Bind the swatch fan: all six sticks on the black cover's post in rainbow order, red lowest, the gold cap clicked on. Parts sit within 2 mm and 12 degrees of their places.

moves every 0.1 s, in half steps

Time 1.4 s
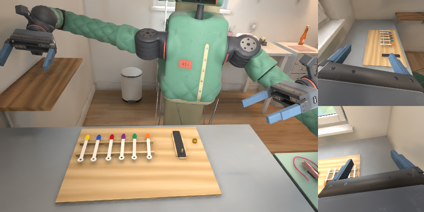C533 R404558388504543410401490490110e364555556 L566568357410539483492524597110e697630413

R502496502 L502498502
R502492502 L502494502
R502480502e497486490 L502482502e496486498
R502466502e497468492 L502466502e496470500
R502454504e497458492 L502454504e496458498
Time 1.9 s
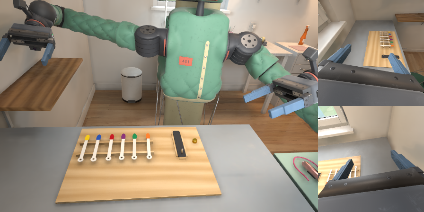C533 R404553388504543410401490490110e363551555 L566563357410540483492524597110e696626413

R502446504e495460488 L502448504e495456494
R502444502e495460486 L502446502e495454492
R502448500e495460488 L502448500e495456494
R502452502e497460488 L502454502e496460496
R502456502e497462490 L502458502e496462498
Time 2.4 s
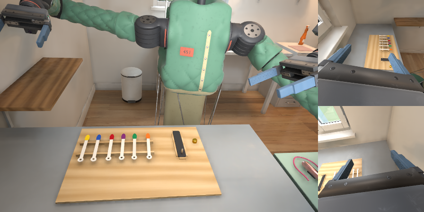C533 R404539388504544410401490490110e363539555 L566550357410540483492524597110e696613412

R502456502e497462490 L502458502e496462498
R502454502e497460490 L502456502e496462498
R502460504e497462492 L504462502e498464500
R502470504e497464492 L504472502e499470506
Re497480492 L502486502
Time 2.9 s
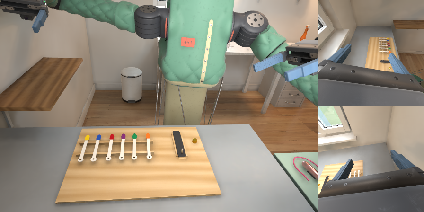C533 R404530388504543410401490490110e364528556 L566540357410540483492524597110e697603413

hold
hold
hold
R504494502
hold
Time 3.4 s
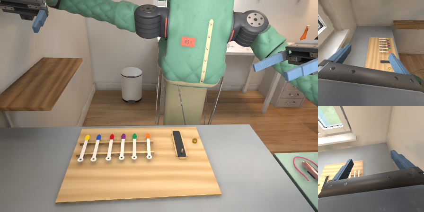C533 R404530388504543410401490490110e364528556 L566541357410540483492524597110e696603413

Le518478504
Le539452509
L504496504e545442510
Le543440510
Le537442511
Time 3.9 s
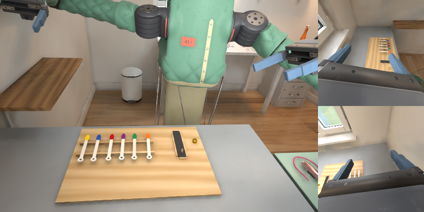C533 R405530388504543410401490490110e364528556 L566540357410540483492524597110e706590416

Le533442509
Le531444509
Le525446508
Le523448508
Le519448506
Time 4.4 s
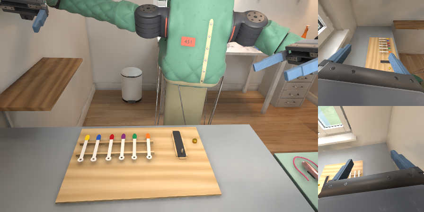C533 R404530388504543410401490490110e364527556 L566541357410540483492524597110e715574419

Le521450508
Le517450507
Le512454505
Le510454505
Le513456507
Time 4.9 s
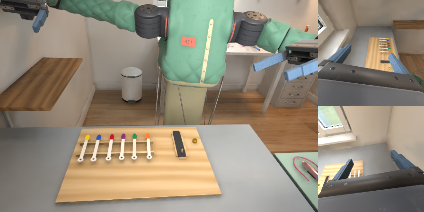C533 R404530388504543410401490490110e364527556 L566540357410540483492524597110e721560422

Le506458503
Le506460503
Le508458505
Le502460502
Le502462502
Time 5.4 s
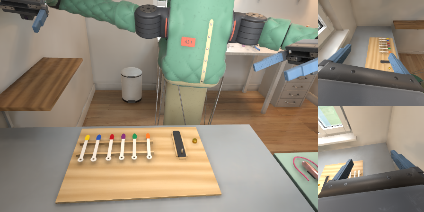C533 R404530388504543410401490490110e364528555 L566540357410540483492524597110e723548425

Le504464502
Le500474502
hold
hold
hold
hold
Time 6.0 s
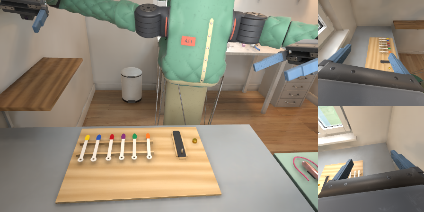C533 R404530388504543410401490490110e364527556 L566541357410540483492524597110e724542426

hold
L492502505502498498460
L482508506506494495460
L467516509511488493460
L453526512515484491460
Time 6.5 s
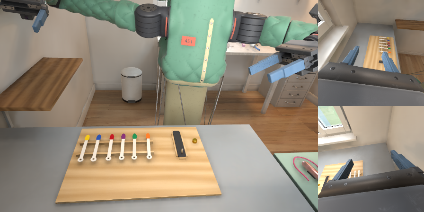C533 R404530388504543410401490490110e364527556 L560544358413545480487518597056e722540422

L441532517519480488460e459460449
L433536518521476488479e449456440
L429538518521474486500e438462431
L431538518523474486500e429468428
L429540520523472488500e419472425
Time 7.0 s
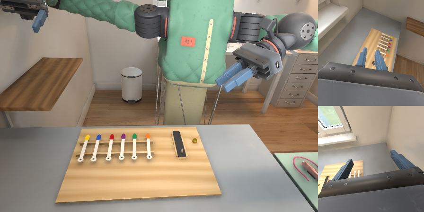C533 R404530388504543410401490490110e364527556 L541555362425560472466501594024e707529406

L431540520519472488500e415476427
L431538518517470488500e407480426
R502496504 L429536518519468488500e397484425
L429538520517468488500e389488427
L431538520515470491500e388492435
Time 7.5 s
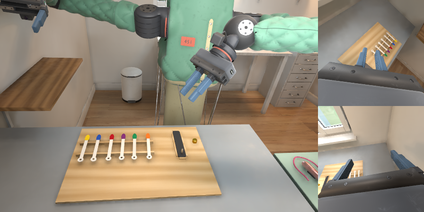C533 R404530388504543410401490490110e364527556 L521566367441573464440492580024e682523387

L429538520515468491500e382492438
L431538518515466491500e375496443
L431536520513466491500e373496449
L429536520511466491500e370498455
L429536520509466491500e368502461
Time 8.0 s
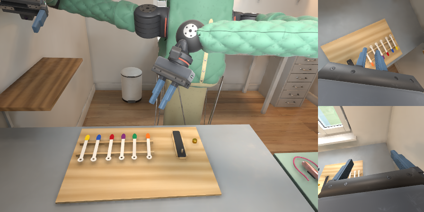C533 R404531388504544410401490490110e364527556 L501578371461582458417489555024e649521373

L431538520509466491500e367504469
L431536520507466491500e366502478
L431536520507464491500
L433534520505464494500
L433536520503464494500
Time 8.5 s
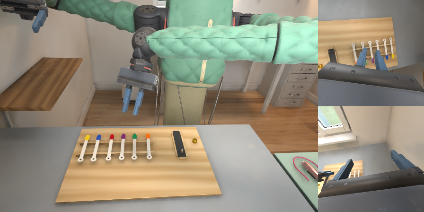C533 R404530388504544410401490490110e363528555 L481589376483587455403493524024e614523367

L433540518503464492500
L437542514501466492500e378524507
L439548509499464494500e379528513
L444552505499466494500
L460550499500480496500
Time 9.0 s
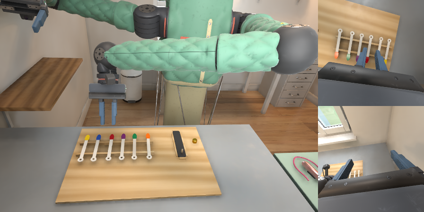C533 R404531388504543410401490490110e363527555 L463603379504589454400500491024e583530369

L477538492
L493528491
L499518494
L502506496
L500502500
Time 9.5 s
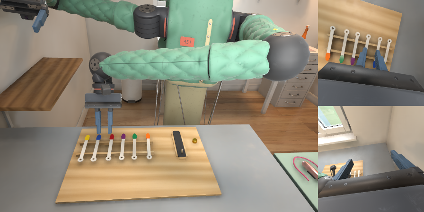C533 R404530388504543410401490490110e363527555 L461609376504588453400500491024e579534370

hold
hold
hold
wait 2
L502496502
L504494504
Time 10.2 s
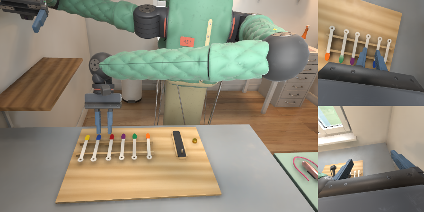C533 R404530388504543410401490490110e363527555 L461609377504588453400500491024e579534370

hold
hold
L502496502
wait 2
L506504497
L509512493
L513526487
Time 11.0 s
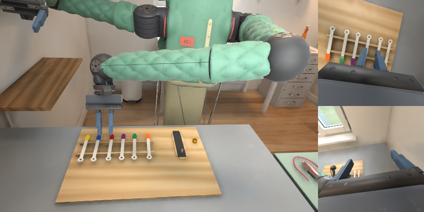C533 R404530388504543410401490490110e363527555 L462610376504588453400500491024e580535370

L517538483
L517540483
L515534485
L509526491
L504518498
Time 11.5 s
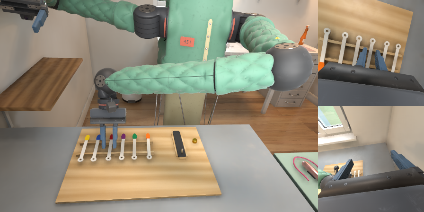C533 R404530388504543410401490490110e363527555 L466621371504588453400500491024e583541369

L502510502
L502506502
hold
hold
L502496502500500500476
